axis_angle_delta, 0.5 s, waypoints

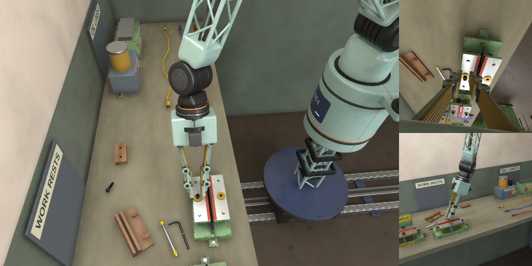R 681 375 99, 0 45 -89, -100 0 0, 22. Base. Camera 718 784 849, -7 -64 -77, -100 10 0

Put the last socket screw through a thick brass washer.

position: 4.4 -1.5 2.5; rotation: -0.14 -0.04 -0.99 3.4; gripper: 2.5
base: 0.0 0.0 0.0
